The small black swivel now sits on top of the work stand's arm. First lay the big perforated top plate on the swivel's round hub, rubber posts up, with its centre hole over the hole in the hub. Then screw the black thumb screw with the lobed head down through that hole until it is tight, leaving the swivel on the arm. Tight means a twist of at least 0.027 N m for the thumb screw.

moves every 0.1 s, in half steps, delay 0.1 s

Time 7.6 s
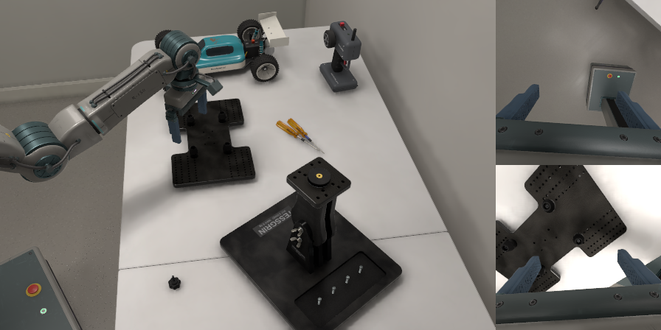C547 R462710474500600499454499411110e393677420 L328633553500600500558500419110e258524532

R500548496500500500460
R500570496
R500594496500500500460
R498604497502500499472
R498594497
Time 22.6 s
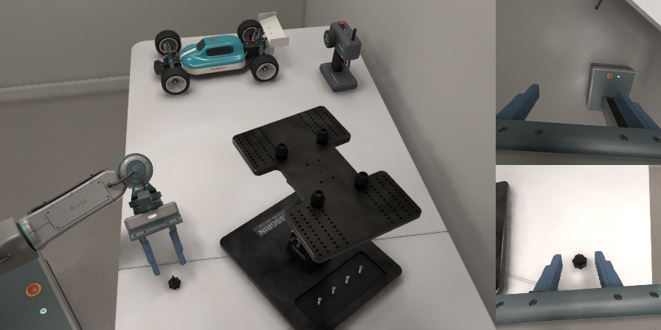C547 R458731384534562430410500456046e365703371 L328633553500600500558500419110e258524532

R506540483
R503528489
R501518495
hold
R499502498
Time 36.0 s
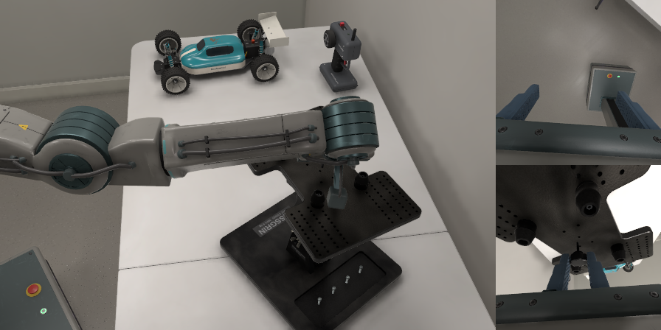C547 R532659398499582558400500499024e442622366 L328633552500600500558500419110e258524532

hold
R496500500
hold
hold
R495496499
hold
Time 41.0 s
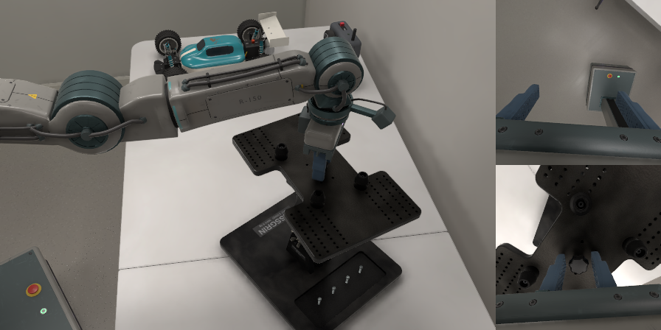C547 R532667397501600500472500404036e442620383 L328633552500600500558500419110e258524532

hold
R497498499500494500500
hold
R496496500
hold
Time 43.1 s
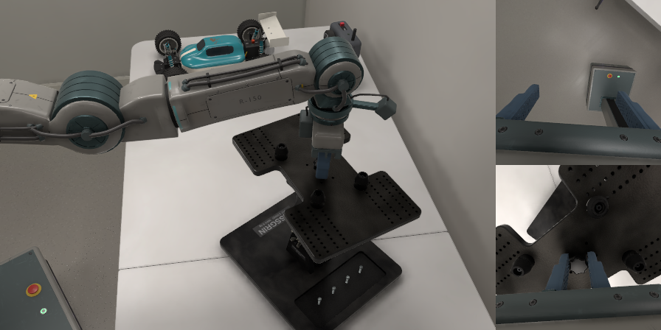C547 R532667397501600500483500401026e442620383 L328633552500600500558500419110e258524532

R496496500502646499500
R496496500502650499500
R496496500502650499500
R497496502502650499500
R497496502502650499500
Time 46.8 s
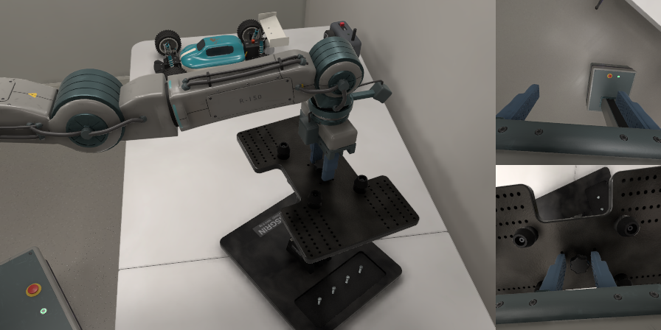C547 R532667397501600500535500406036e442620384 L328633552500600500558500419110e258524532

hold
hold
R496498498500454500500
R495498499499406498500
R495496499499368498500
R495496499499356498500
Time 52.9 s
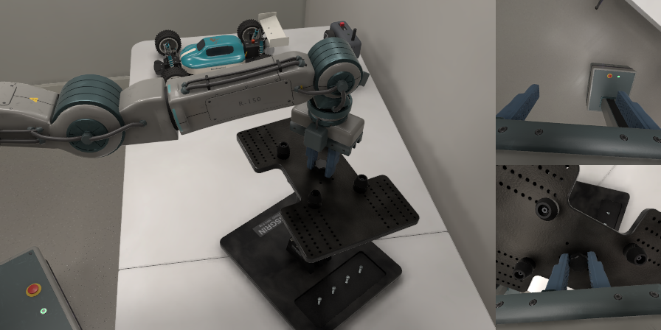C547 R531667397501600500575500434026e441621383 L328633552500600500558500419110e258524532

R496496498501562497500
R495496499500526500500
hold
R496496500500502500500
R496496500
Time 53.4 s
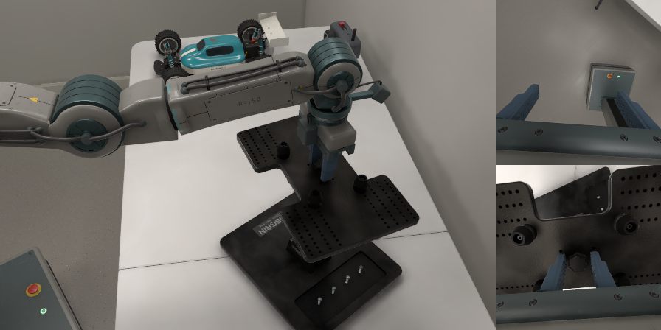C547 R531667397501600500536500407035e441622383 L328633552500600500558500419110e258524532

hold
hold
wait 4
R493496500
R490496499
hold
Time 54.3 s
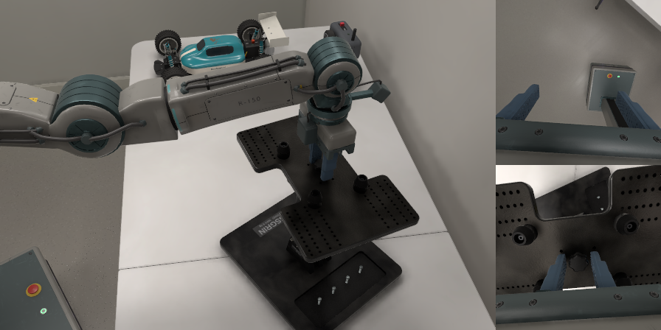C547 R531667397501600500536500407035e441622383 L328633552500600500558500419110e258524532

hold
hold
hold
R497496499500454500500
R497496499500408500500
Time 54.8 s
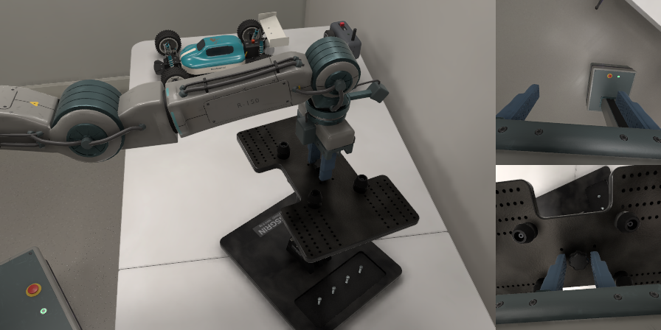C547 R531667397501600500536500407035e441624383 L328633552500600500558500419110e258524532

R497496499497370499500
R496496500497356499500
R495498499497352499500
R495496499498350501500
R496498498498350501500
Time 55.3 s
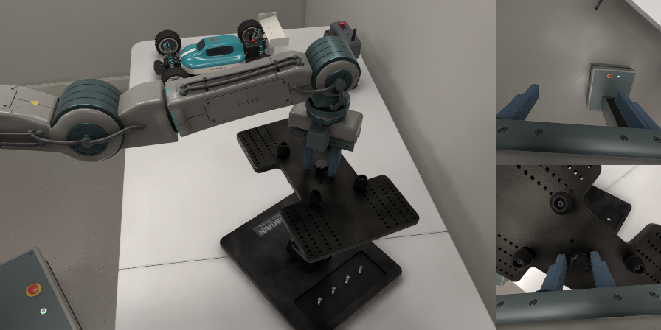C547 R531666397501600500595499469035e441624383 L328633552500600500558500419110e258524532

R497496499498350501500
R497496499500350500500
R496496500500348500500
R495496499498348501500
R495498499497350499500
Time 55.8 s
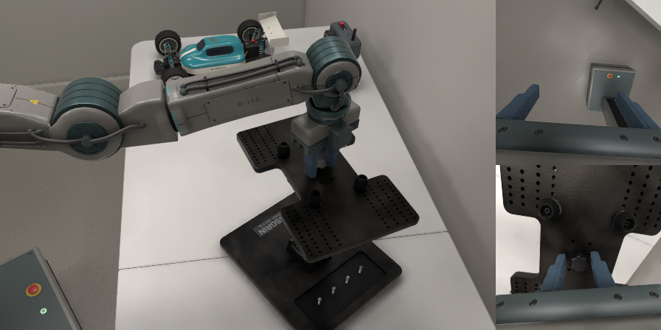C547 R531666397501600500574499567035e441623383 L328633552500600500558500419110e258524532

R495498499497350499500
R496498500498350501500
R497496499498350501500
R497496499498350501500
R496496498500350500500
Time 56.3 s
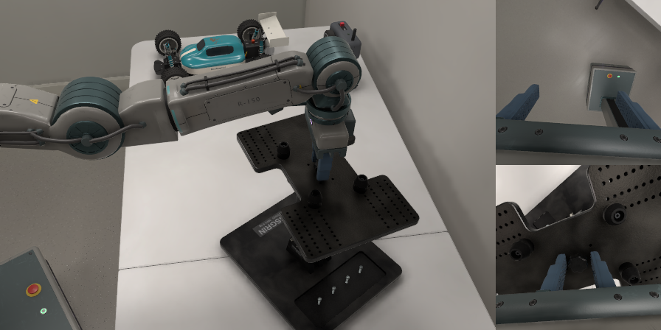C547 R531666397501600500479500598035e441623383 L328633552500600500558500419110e258524532

R495496499499350498500
R496496498499350498500
R495498499497350499500
R496498498497350499500
R496496500497348499500
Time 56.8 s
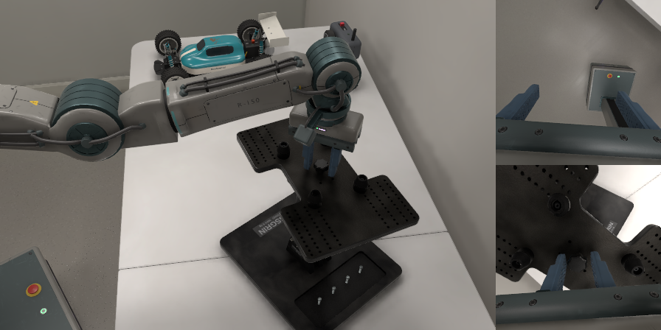C547 R531666397501600500405501531035e441623383 L328633552500600500558500419110e258524532

R496496500498348501500
R496496500498350501500
R497496499498350501500
R497498499499350498497
R497496499499350498500
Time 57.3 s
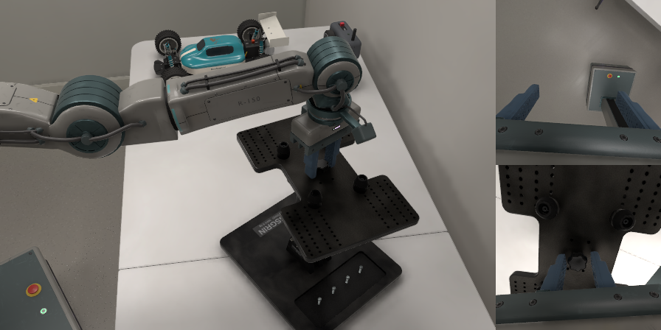C547 R531666397501600500425500433035e441622383 L328633552500600500558500419110e258524532

R496496498499356498500
R496496498498394501500
R495498499500444500497
R496498500500520500500
R496496500502582499497
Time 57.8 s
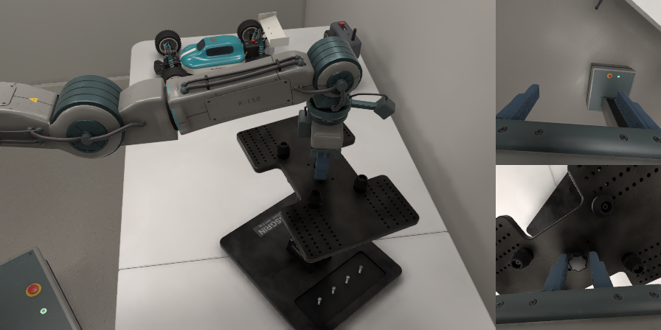C547 R531666397501600500491500400030e441622383 L328633552500600500558500419110e258524532

R495496499502626499500
R495496499502644499497
R495498499502648499500
R495498499503650501500
R495498499503650501500
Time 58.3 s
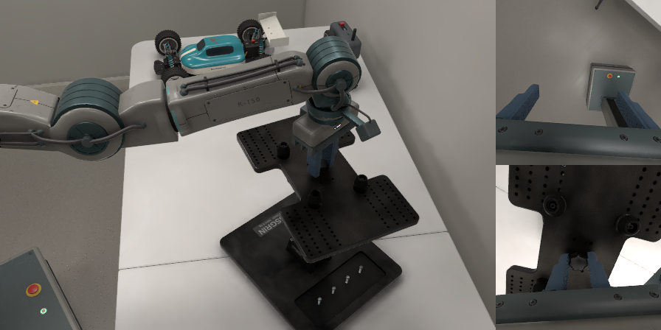C547 R531666397502600500419501441026e441623383 L328633552500600500558500419110e258524532

R495498499503650501500
R495498499503650501500
R495498499503650501500
R495498499503650501500
R495498499503650501500
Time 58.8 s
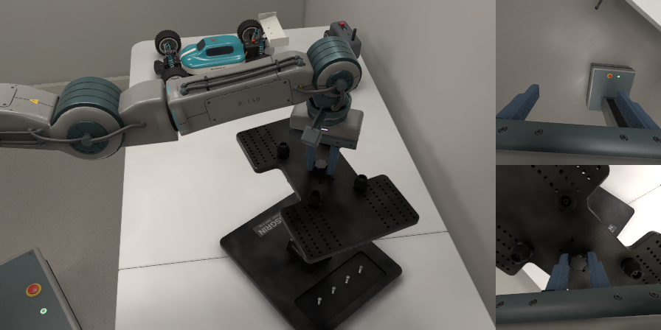C547 R531666397501600500409501540026e441623383 L328633552500600500558500419110e257524532

R495498499502652499500
R495496499502652499500
R495496499503650501500
R495496499503650501500
R495496499503650501500
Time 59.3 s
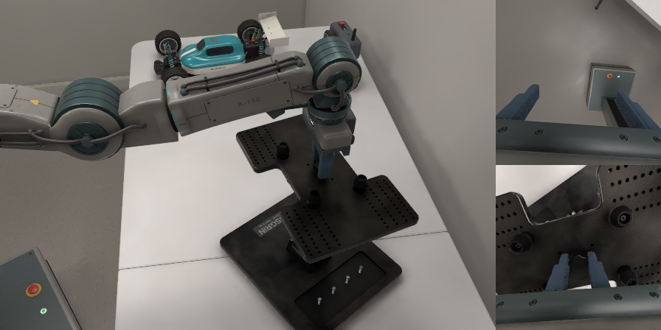C547 R531666397501600500489500599026e441623383 L328633552500600500558500419110e257524532

R495496499502650499500
R495496499502650499500
R496496500503650501500
R496496500503650501500
R496496500502650499500
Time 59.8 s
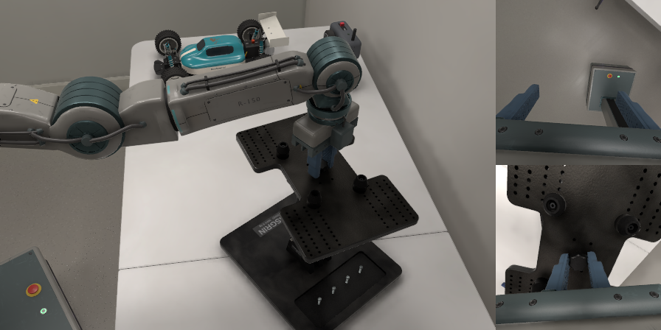C547 R531667397501600500581500559026e441622383 L328633552500600500558500419110e257524532

R496496500502650499500
R496496500503652498500
R496496500503652498500
R496496500502650499500
R496496500502650499500
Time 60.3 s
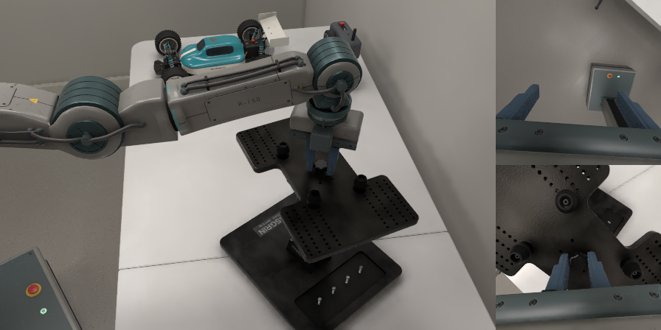C547 R531667397501600500591499460026e441622383 L328633552500600500558500419110e258524532

R496496500502642499510
R497496499502606499500
R497496499502562499500
hold
R497496499499510498500
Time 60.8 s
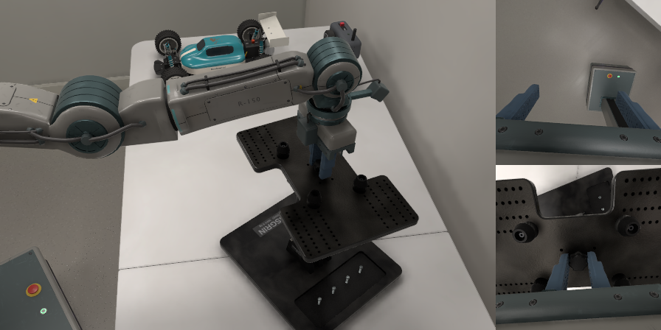C547 R531667397501600500538500407026e441622383 L328633552500600500558500419110e258524532

hold
hold
hold
hold
hold
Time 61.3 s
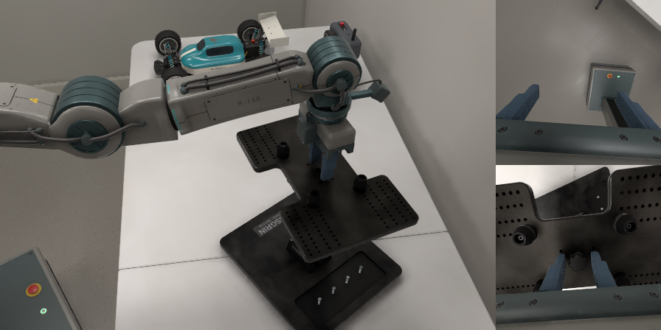C547 R531666397501600500535499407036e441622383 L328633552500600500558500419110e258524532

hold
R495498499500454500500
R495498499500406500500
R495496499500368500500
R495496499498354501500
R496496500498352501500
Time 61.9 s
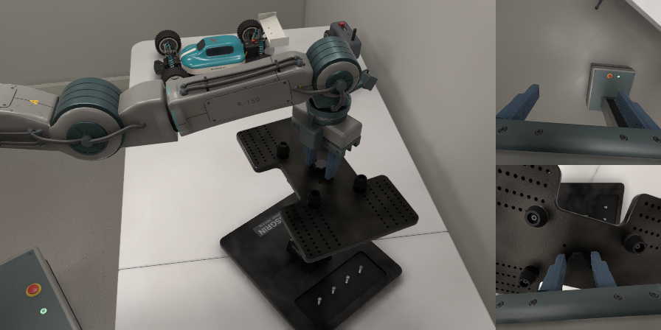C547 R531666397501600500575499434036e441623383 L328633552500600500558500419110e258524532

R496498500498350501500
R496498500498350501500
R496496500499350498500
R496496498499350498500
R496496498499350498500
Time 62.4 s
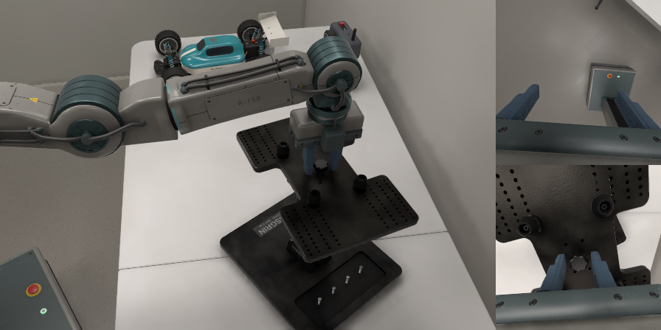C547 R531666397501600500595499531036e441622383 L328633552500600500558500419110e258524532

R496498498498350501500
R495498499498350501500
R495496499498350501500
R496496500497350499500
R496496500497350499500
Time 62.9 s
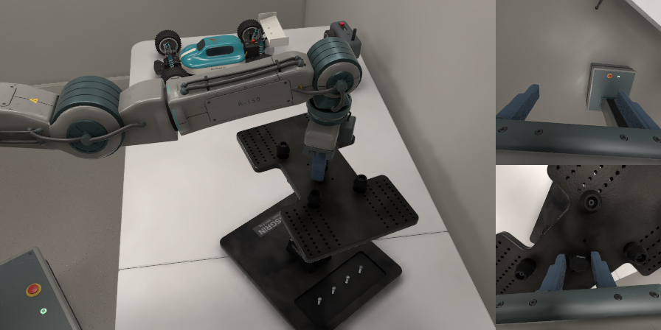C547 R531667397501600500521500598036e441622383 L328633552500600500558500419110e258524532

R496496500497348499500
R495496499498348501500
R495496499498350501500
R495496499498350501500
R496496498499350498500
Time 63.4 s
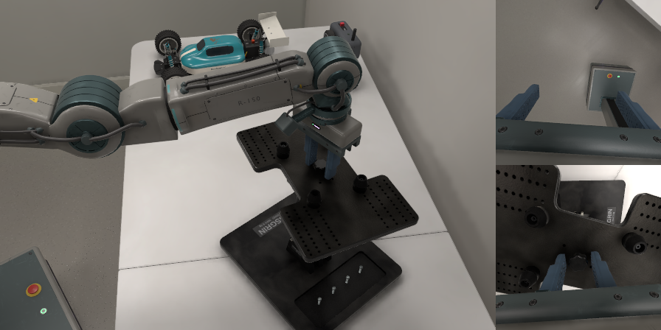C547 R531666397501600500426501567036e441622383 L328633552500600500558500419110e258524532

R496496498499350498500
R496498498500350500500
R495498499498350501500
R496498500497350499500
R496496500497350499500
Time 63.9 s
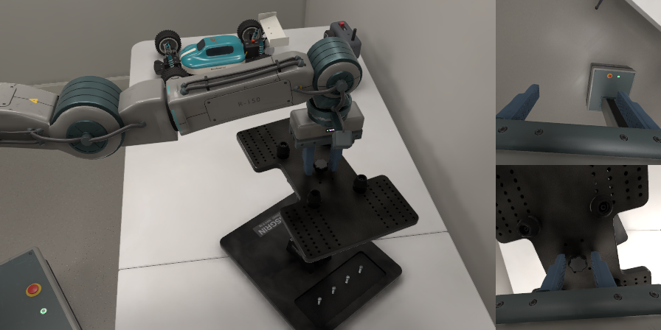C547 R531666397501600500405501469036e441622383 L328633552500600500558500419110e258524532

R496496500497350499497
R495496499498350501500
R495498499500356500500
R496498498500394500500
R496498498500444500497
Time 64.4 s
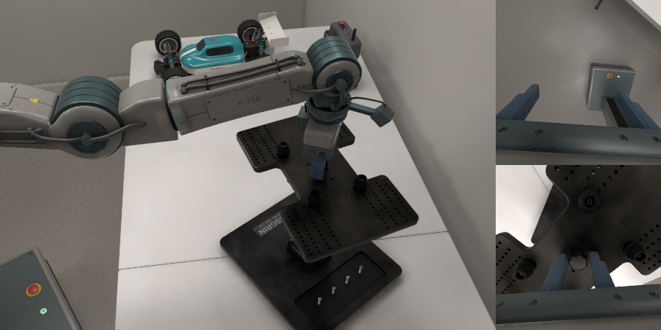C547 R531666397501600500477500403033e441622383 L328633552500600500558500419110e258524532

R497496499500520500500
R496496500502582499497
R496496500502624499500
R495496499502642499497
R495496499502648499500
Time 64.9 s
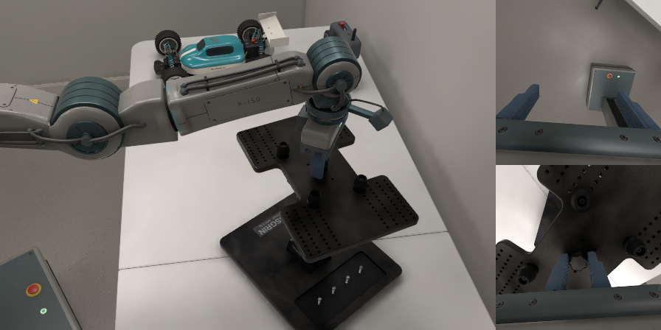C547 R531666397501600500450501414026e441623383 L328633552500600500558500419110e258524532

R495496499502650499500
R495496499503652501500
R495496499503652501500
R495496499503650501500
R495496499502650499500
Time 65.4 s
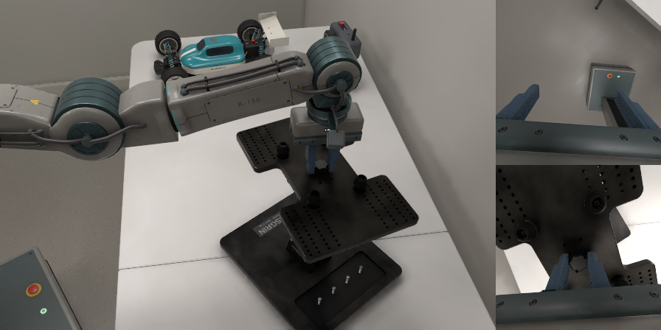C547 R531666397501600500400501500026e441623383 L328633552500600500558500419110e257524532

R495496499502650499500
R495496499502650499500
R495496499503650501500
R495496499503650501500
R496496500503650501500
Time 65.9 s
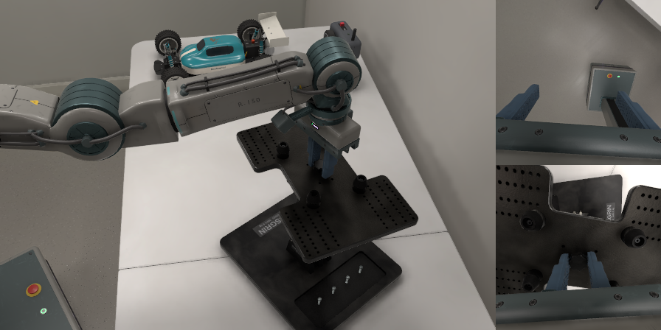C547 R531666397501600500450500586026e441623383 L328633552500600500558500419110e257524532

R496496500502650499500
R496496500502652499500
R496496500502652499500
R496496500502650499500
R496496500502650499500
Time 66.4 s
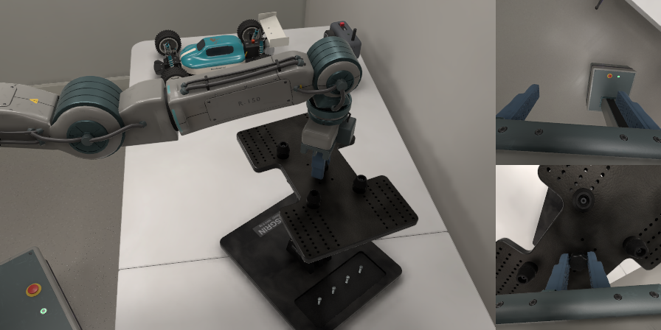C547 R531667397501600500550500587026e441622383 L328633552500600500558500419110e257524532

R496496500503650498500
R496496500503650498500
R496496500503650498500
R496496500502650499500
R496496500502650499500
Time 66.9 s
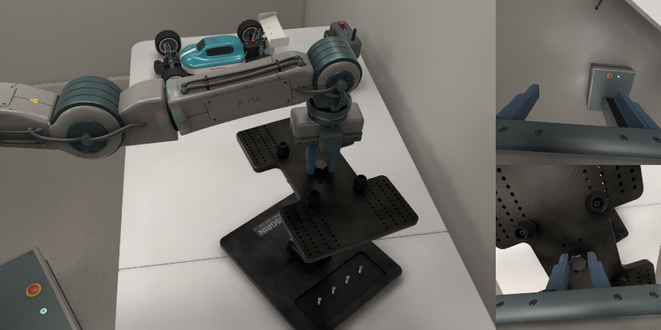C547 R531667397501600500600499501026e441622383 L328633552500600500558500419110e257524532

R496496500502650499500
R496496500502650499500
R496496500502644499510
R496496500502606499500
R496496500502564499500
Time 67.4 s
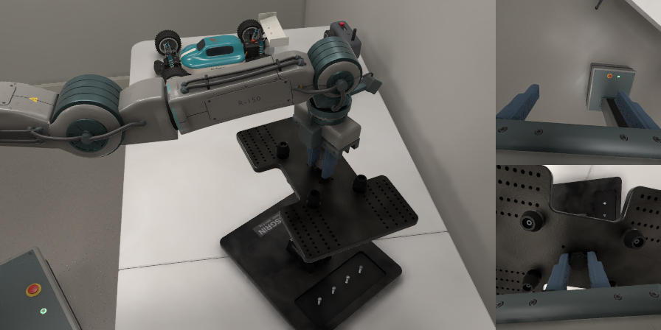C547 R531667397500600500553500415026e441622383 L328633552500600500558500419110e258524532

hold
hold
hold
hold
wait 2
R496496498499454498500
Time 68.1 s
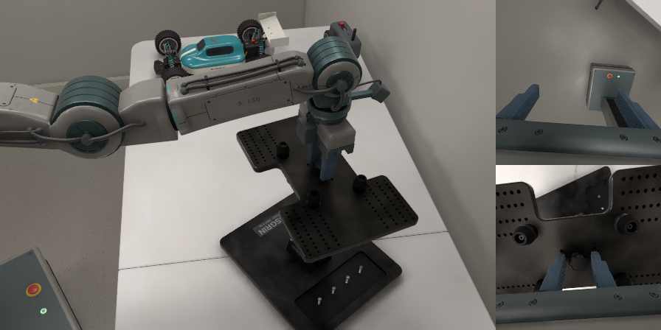C547 R531666397501600500536500407036e441622383 L328633552500600500558500419110e258524532

R496496498499406498500
R496496498497368499500
R496498500498356501500
R496498500498352501500
R496498500498350501500
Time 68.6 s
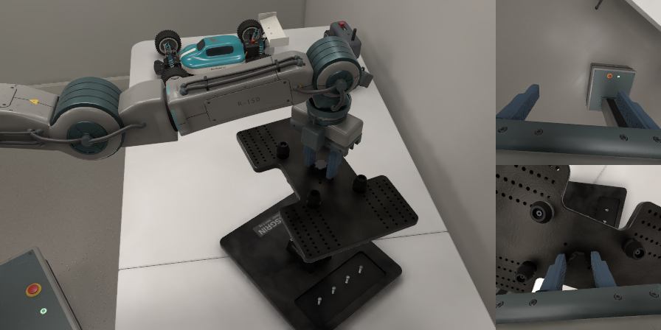C547 R531666397501600500581499442036e441622383 L328633552500600500558500419110e258524532

R496496500499350498500
R495496499499350498500
R495496499500350500500
R496498498498350501500
R496496498498350501500
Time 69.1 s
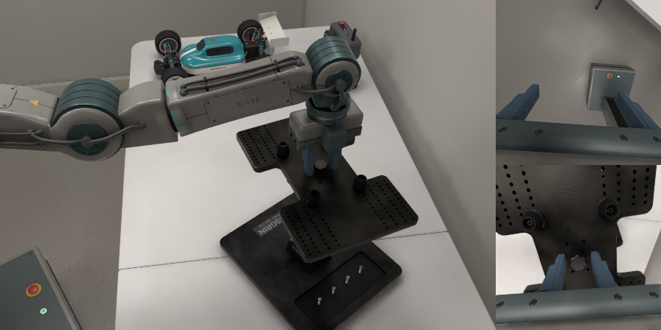C547 R531666397501600500591499541036e441623383 L328633552500600500558500419110e258524532

R495496499497350499500
R496496500497350499500
R495498499497350499500
R495498499498348501500
R495498499498348501500
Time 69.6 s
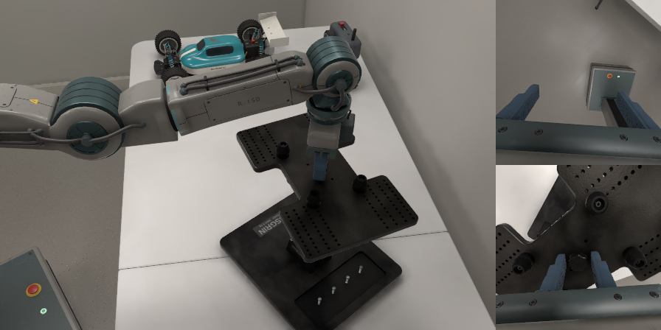C547 R531666397501600500511500599036e441623383 L328633552500600500558500419110e258524532

R496496498498350501500
R497496499497350499500
R496496500499350498500
R496496500499350498500
R495496499498350501500
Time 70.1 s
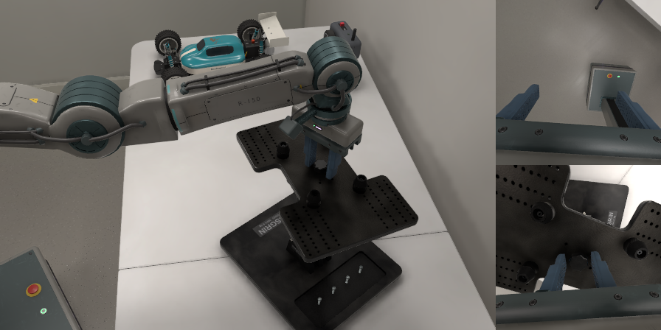C547 R531666397501600500419501559036e441622383 L328633552500600500558500419110e258524532

R496498498498350501500
R496498498498350501500
R496496500497350499500
R496496500499350498500
R496496500499348498497
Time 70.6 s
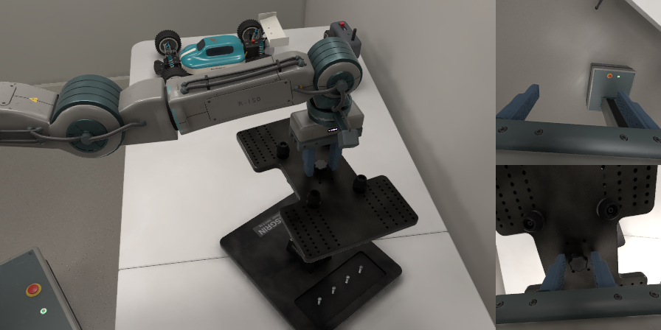C547 R531667397501600500408501460036e441622383 L328633552500600500558500419110e258524532

R495496499498350501500
R496496498498356501500
R496498498498394501500
R496496500500444500497
R496496500502520499500
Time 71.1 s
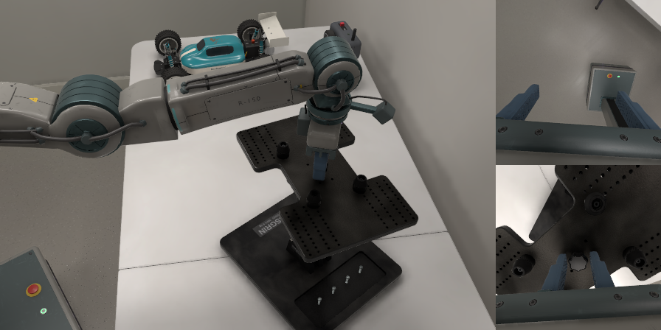C547 R531666397501600500484500401033e441622383 L328633552500600500558500419110e258524532

R496496500502582499497
R496498498502626499500
R496498498502644499497
R495498499502648499500
R495498499502650499500
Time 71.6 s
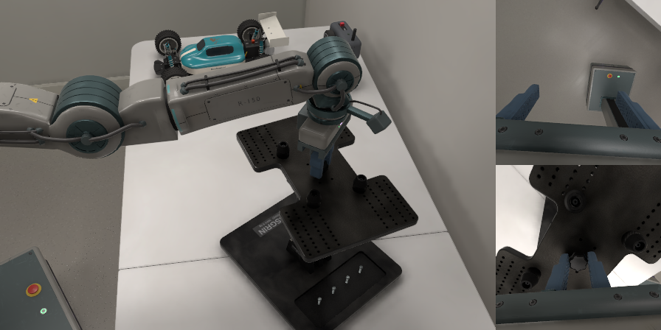C547 R531666397501600500441501419026e441622383 L328633552500600500558500419110e258524532

R495498499502650499500
R496498498503650501500
R497498499503650501500
R497498499503650501500
R497498499502650499500
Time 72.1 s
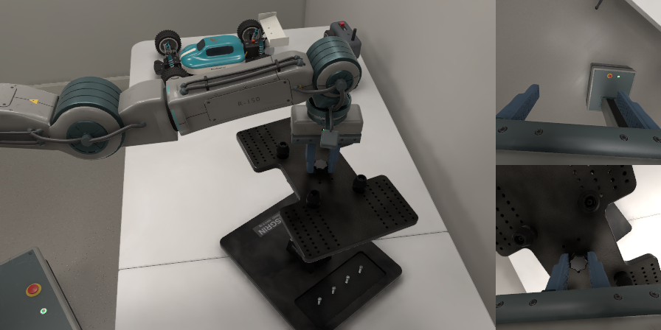C547 R531666397501600500401501510026e441622383 L328633552500600500558500419110e258524532

R496496498502650499500
R496496498502650499500
R496496498502652499500
R496496498502652499500
R496496498502650499500
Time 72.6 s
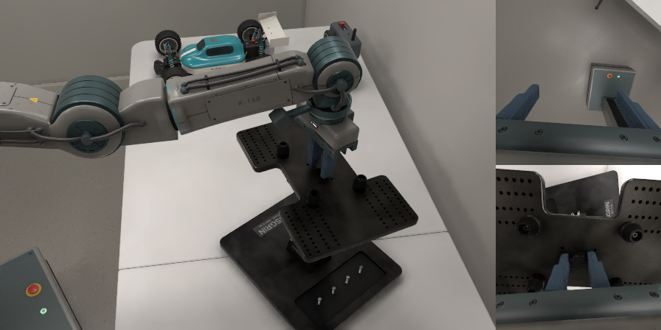C547 R531666397501600500459500591026e441622383 L328633552500600500558500419110e258524532

R496496498502650499500
R496496498502650499500
R495496499502650499500
R495496499502650499500
R497496499502650499500
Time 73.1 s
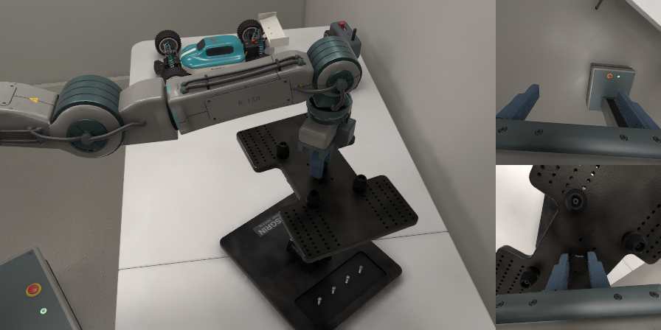C547 R531666397501600500558500581026e441622383 L328633552500600500558500419110e257524532

R497496499502650499500
R497496499502652499500
R496496498503652498500
R496496498503650498500
R496496498501650497500
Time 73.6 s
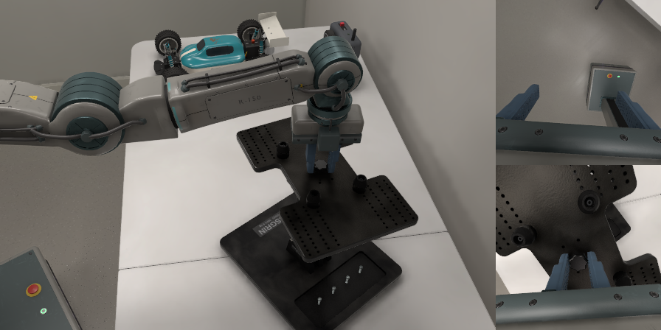C547 R531666397500600500599500490026e441621383 L328633552500600500558500419110e258524532

R496496498502650499500
R496496498502644499509
R496496500502606499500
R495496499499562498500
R495496499499526498500
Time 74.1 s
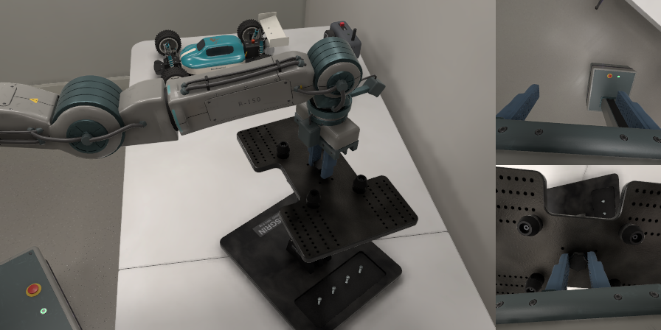C547 R531666397501600501546500411034e441622383 L328633552500600500558500419110e257524532

hold
R496498500500502500500
hold
hold
hold
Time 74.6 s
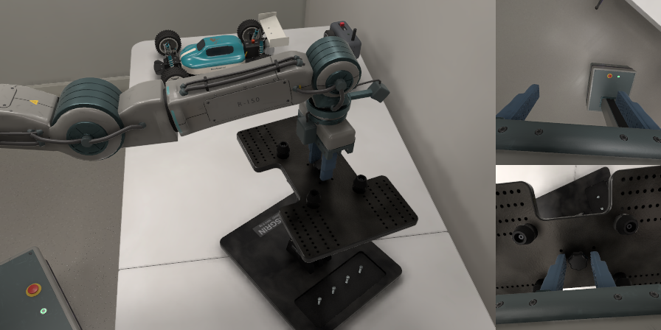C547 R531666397501600500536500407035e441623383 L328633552500600500558500419110e258524532

hold
hold
R496498498500454500500
R497498499500408500500
R496496498498370501500
R496496500497356499500
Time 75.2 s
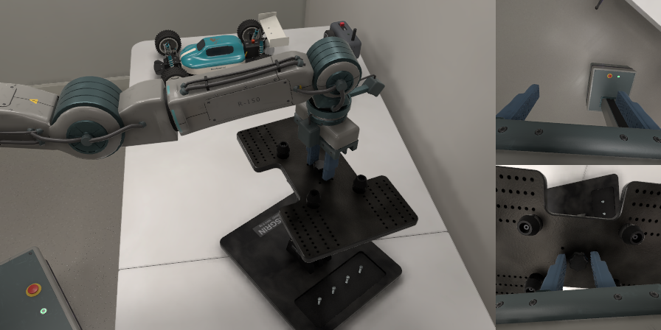C547 R531667397501600500560500420035e441622383 L328633552500600500558500419110e258524532

R496496500497350499500
R496496500500350500500
R495496499498350501500
R496496498498350501500
R496496498497350499500
